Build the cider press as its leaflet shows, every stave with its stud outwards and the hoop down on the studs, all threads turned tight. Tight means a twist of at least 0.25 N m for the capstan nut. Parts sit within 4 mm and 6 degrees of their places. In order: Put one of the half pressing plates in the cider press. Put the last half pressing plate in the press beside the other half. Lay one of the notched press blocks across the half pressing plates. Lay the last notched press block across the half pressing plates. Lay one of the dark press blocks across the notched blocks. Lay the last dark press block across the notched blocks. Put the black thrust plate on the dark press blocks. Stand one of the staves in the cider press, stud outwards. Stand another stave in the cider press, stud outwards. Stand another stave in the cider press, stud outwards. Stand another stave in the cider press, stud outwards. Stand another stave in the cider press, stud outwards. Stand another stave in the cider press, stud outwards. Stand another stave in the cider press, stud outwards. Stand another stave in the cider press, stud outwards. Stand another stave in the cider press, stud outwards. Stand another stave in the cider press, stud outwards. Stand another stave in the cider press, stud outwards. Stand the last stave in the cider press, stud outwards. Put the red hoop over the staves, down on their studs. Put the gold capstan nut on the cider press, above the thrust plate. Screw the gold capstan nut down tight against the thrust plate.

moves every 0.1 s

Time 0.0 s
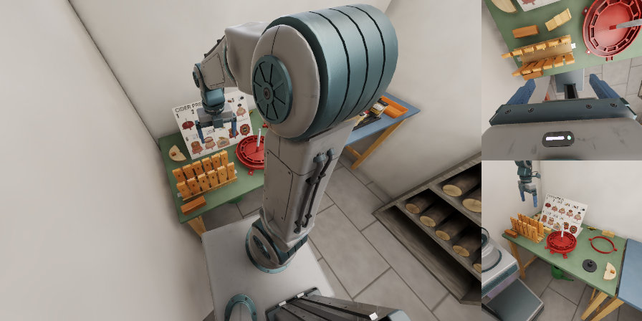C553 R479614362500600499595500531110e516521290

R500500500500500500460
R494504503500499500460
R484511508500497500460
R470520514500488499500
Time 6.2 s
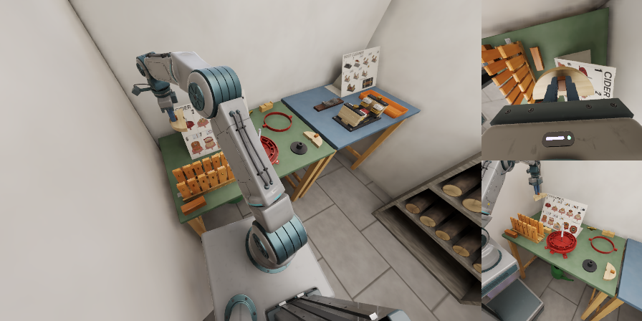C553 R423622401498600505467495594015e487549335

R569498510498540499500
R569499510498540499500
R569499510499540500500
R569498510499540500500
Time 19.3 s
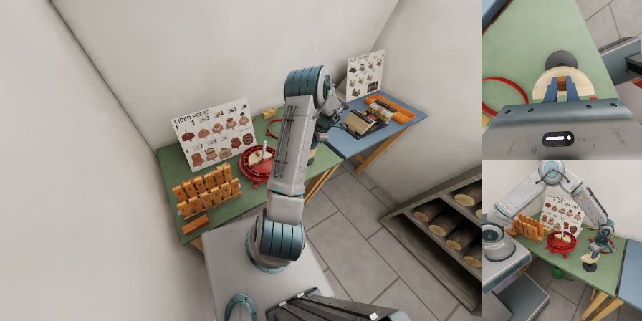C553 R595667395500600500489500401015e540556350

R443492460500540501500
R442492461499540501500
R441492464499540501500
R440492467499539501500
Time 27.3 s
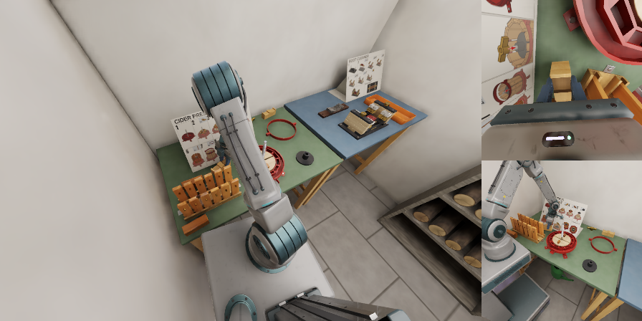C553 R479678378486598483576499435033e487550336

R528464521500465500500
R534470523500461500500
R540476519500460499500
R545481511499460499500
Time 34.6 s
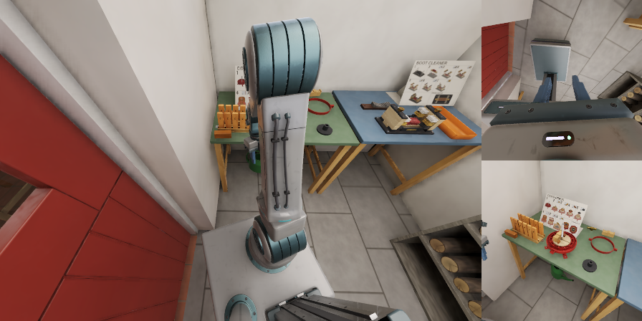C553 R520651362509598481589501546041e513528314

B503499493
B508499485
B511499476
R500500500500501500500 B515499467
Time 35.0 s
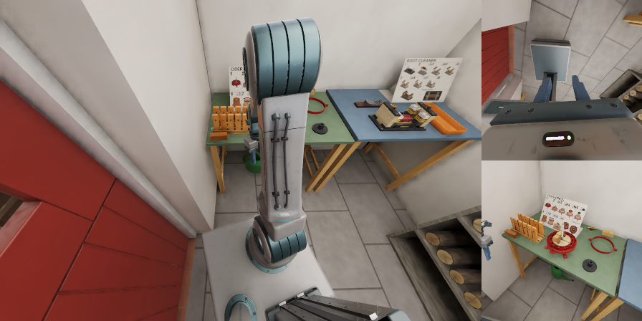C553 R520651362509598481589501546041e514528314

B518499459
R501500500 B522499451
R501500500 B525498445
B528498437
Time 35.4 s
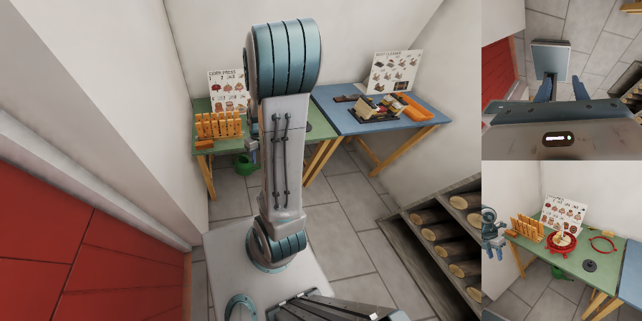C553 R521651362509598481589501545041e513528312

B530498432
B533498428
B535497422
B536497417
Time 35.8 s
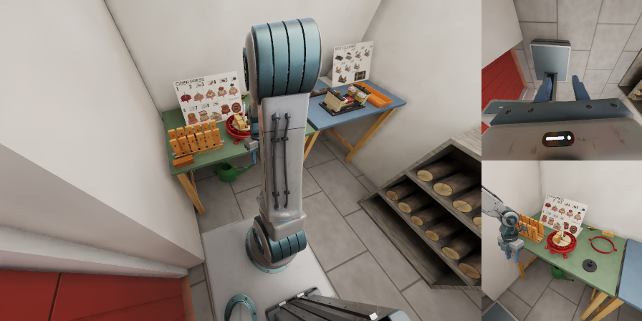C553 R521651362509598481589501545041e513528312

R501500501 B537497415
B537497415
B538496413
B538496412
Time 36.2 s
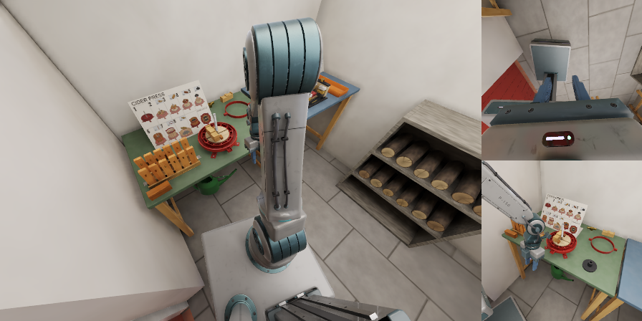C553 R521651362509598480589501545041e514528314

B537496415
B536497419
B534497422
B533497425
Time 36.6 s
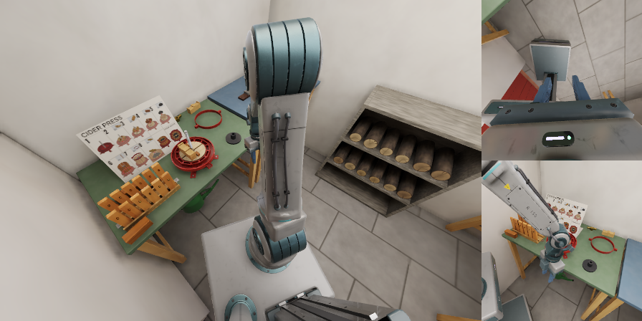C553 R521651362509598480589501545041e513528312

B530497429
B528497437
R500500499 B525498445
B522498453
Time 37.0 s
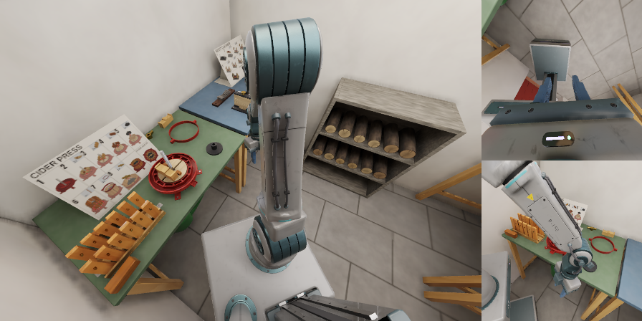C553 R521651362509598480589501545041e513528312

B518498460
B515498467
B511499476
R499500500 B507499484
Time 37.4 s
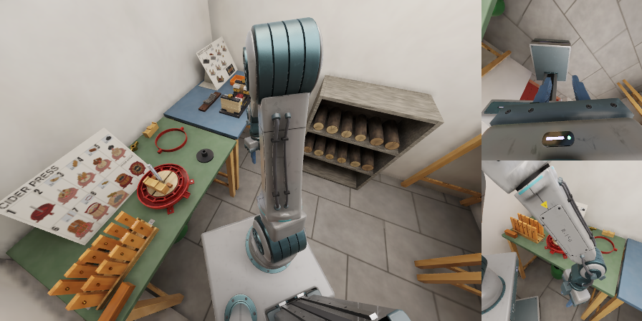C553 R521651362509598480589501545041e514528313

hold
hold
hold
hold
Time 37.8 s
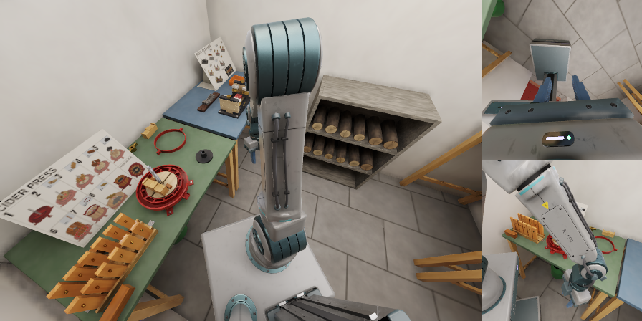C553 R520651362509598481589501545041e513528314

hold
R500488500 B500500500
R500476500
R500468499
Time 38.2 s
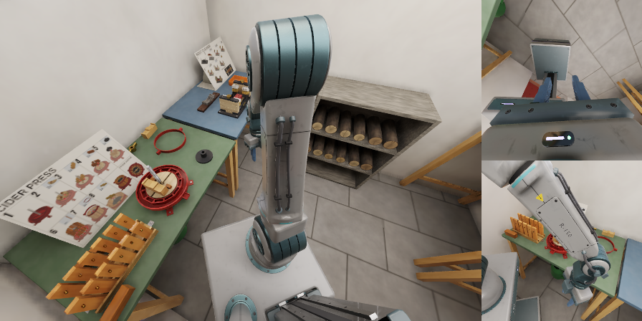C553 R520645362509598481589501545041e515527311

R500471499
R500482500
R500493500
hold
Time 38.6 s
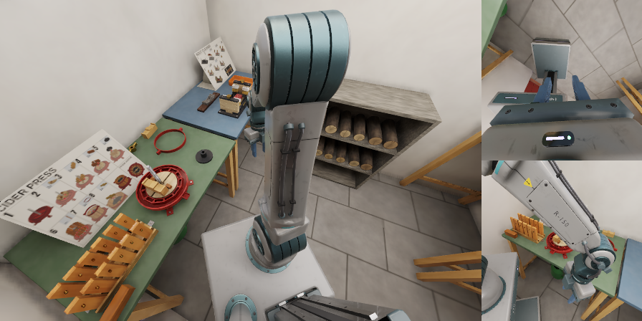C553 R520638362509598481589501545041e516525305

hold
B500500501
B503500506
B507500515
B513500529
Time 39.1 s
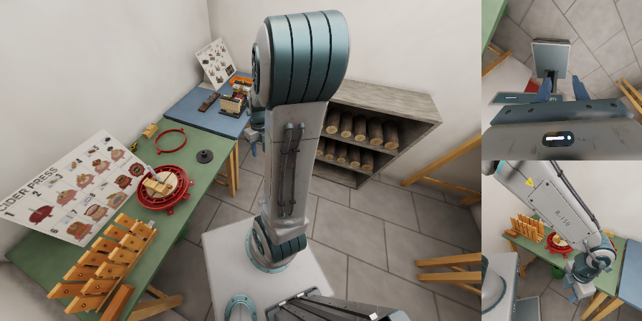C553 R520638362509598481589501545041e516525306

B518501543
R499500500 B523501555
B526502565
B530503574
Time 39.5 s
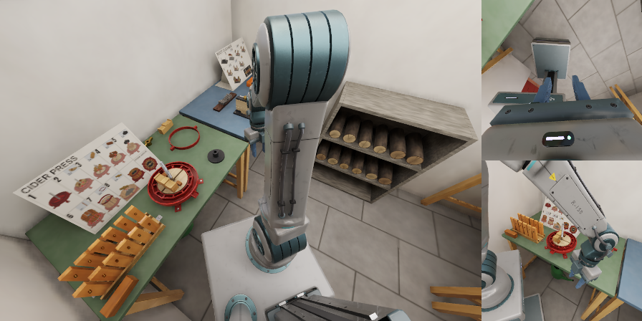C553 R520638362509598481589501545041e516525305

R499500500 B534503583
B537504587
B538504590
B539505592
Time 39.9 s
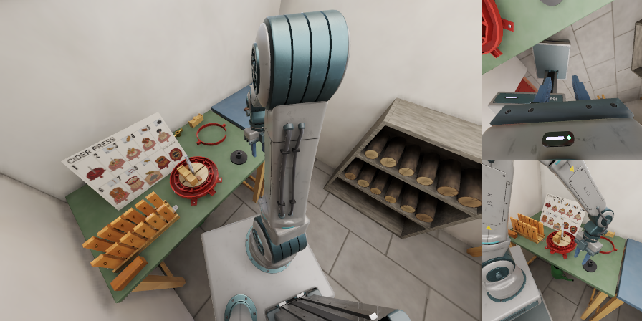C553 R520639362509598480589501545041e516525305

B540505590
B539505587
B538504582
B536504576
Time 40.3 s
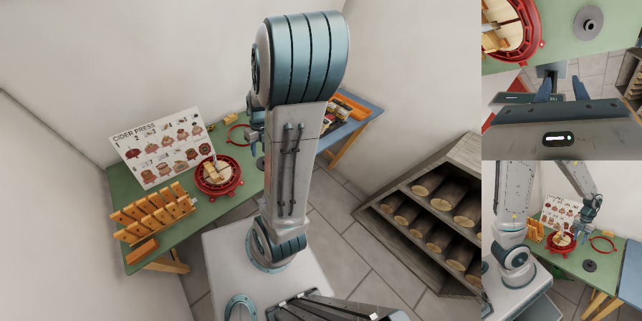C553 R520639362509598480589501545041e516525305

B533504570
B529503562
B525503551
B520502540
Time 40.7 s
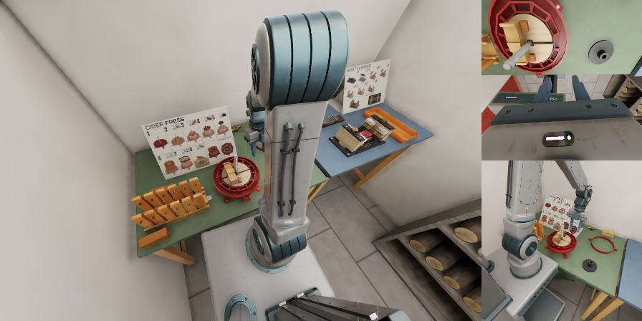C553 R520638362509598480589501545041e516525305

R501500500 B515502532
B510502521
B505502511
R501500500
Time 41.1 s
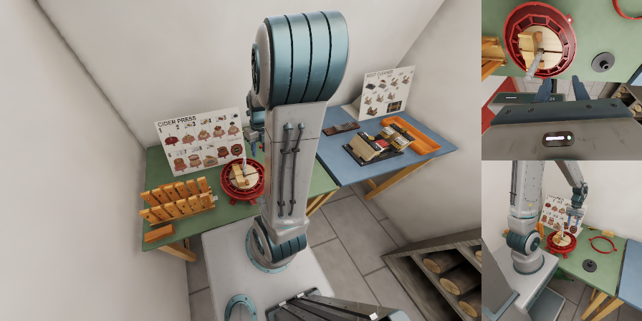C553 R520639362509598480589501545041e516525305

hold
hold
hold
R503505513500499500527 B500500500
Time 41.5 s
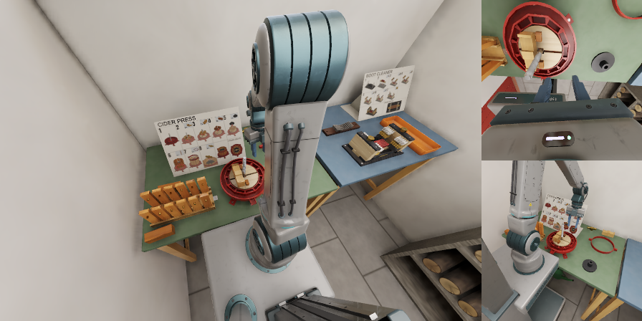C553 R520639362509598481589501545041e516525305

R506511527500496499500
R510518545499487498500
R512522556498478498500
R515524563498471497500
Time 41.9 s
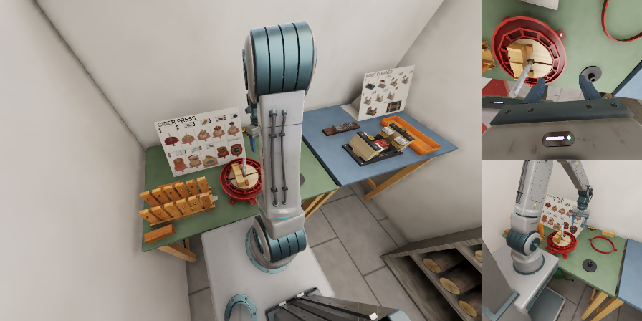C553 R523643375513597481583500555068e513532321

R516526565499468496500
R515526565499467496500
R515525565500466496500
R515525566500466496500
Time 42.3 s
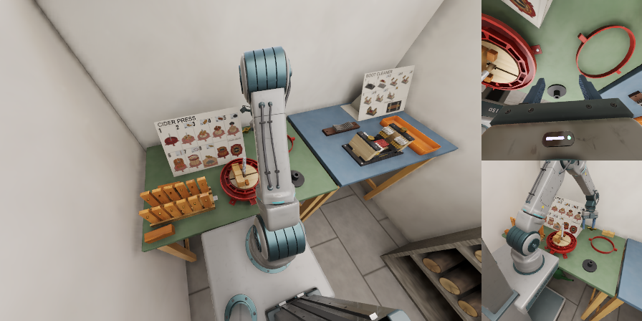C553 R530655404525596487547499589068e512546341

R514524567501466495500
R514525567502466495500
R513525567502466496500
R514525567502466496500
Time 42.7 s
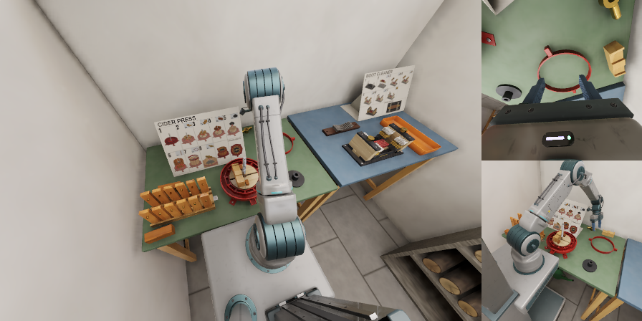C553 R535664427533594500507498600068e515562355

R514524568503467496500
R512523565503471497500
R510522560503476497500
R508518547502485498500
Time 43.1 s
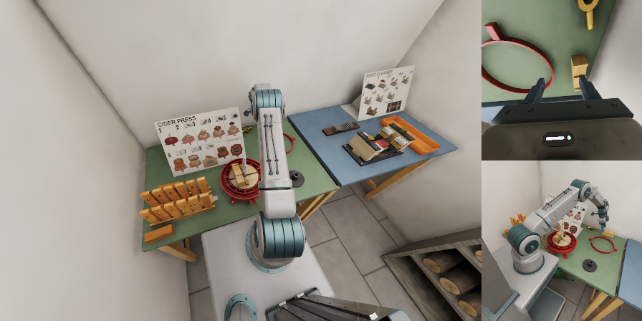C553 R541675457533593518462496592068e522583367

R505512532502492499500
R503505517
hold
hold
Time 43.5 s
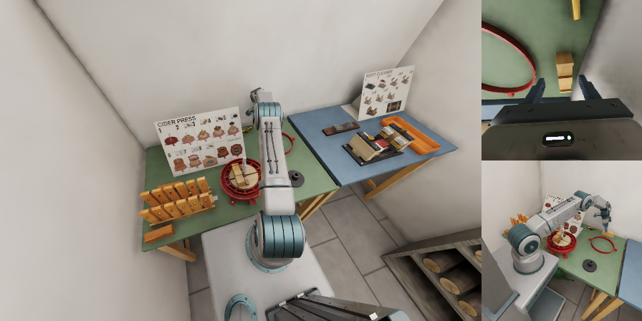C553 R543679465532592521455495589068e524594370

hold
R500508500500501500500
R501516500499501500500
R501520500
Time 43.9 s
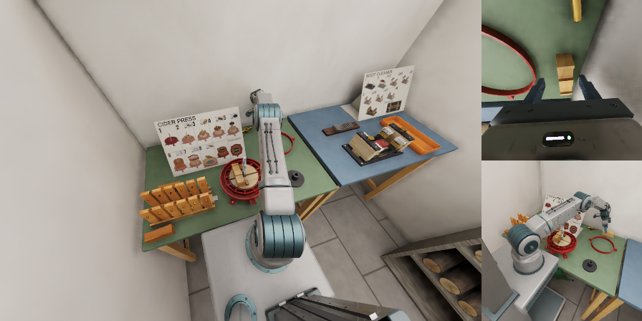C553 R543682465532592521456495590068e524597371

R500516501
R500512500
R500509500
hold
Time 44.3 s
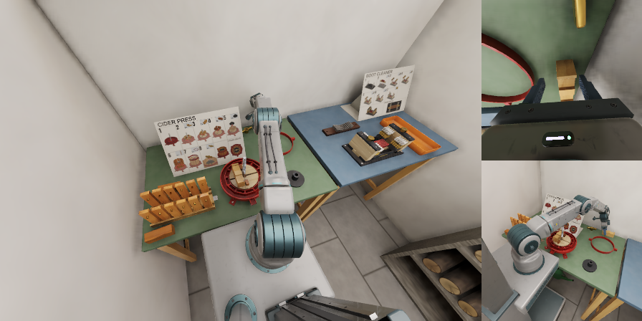C553 R543687465532592520456496590068e524601371

hold
hold
R500500500500500500460
R500500500500500500460
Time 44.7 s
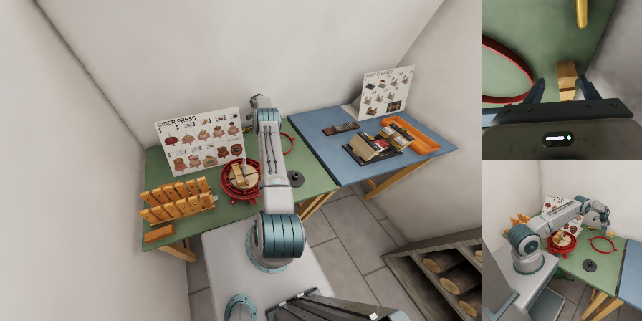C553 R543688465532592520456496590057e524601371

R500500500500500500460
R500500500500500500467
hold
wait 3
R499489498
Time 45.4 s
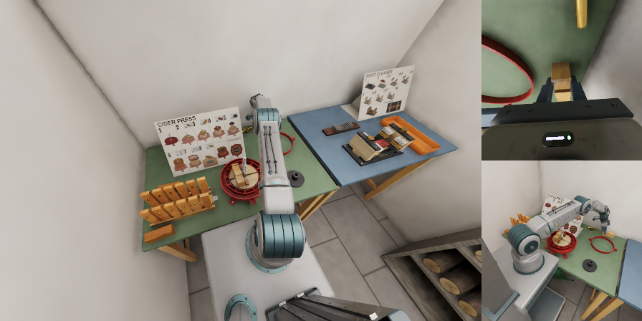C553 R543688465532592520456496590033e524601371

R498478494500502500500
R495470480500507500500
R492472462500515500500
R489476446499525500500
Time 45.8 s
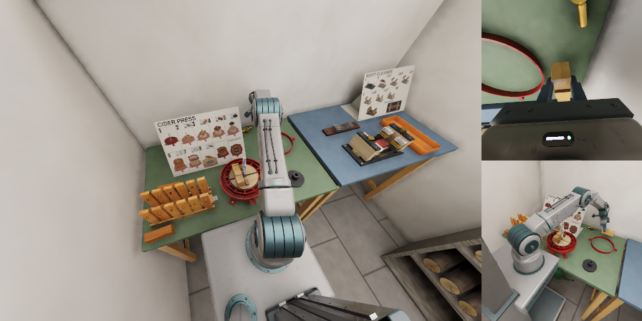C553 R541678457534592517465495594033e521586368

R487482437499534500500
R485486434498539500500
R484487434498540500500e474469480
R483488433498540500500
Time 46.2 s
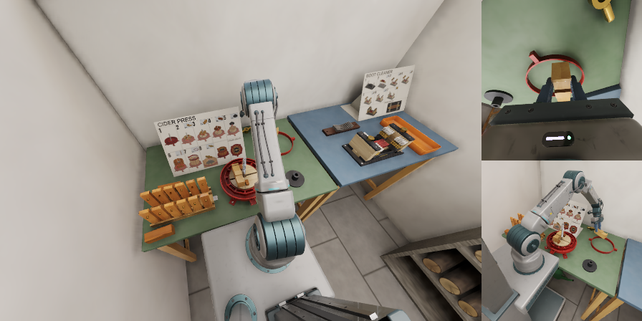C553 R535672432538592498514497599033e511569359

R481489433498540500500
R480489434498540500500
R478489434498540501500
R476489435498540502500
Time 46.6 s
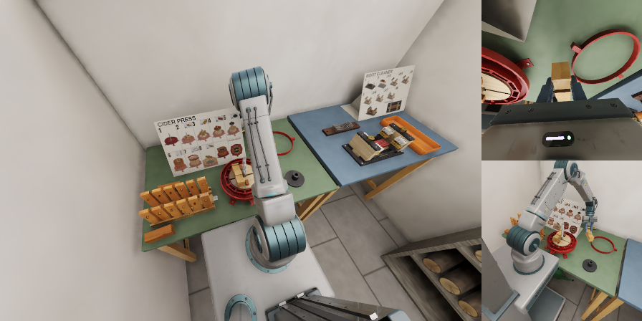C553 R527667405531592477564498577033e505557350

R474490436498539502500
R473491437498535501500
R471491439498530501500
R474493445498520501500
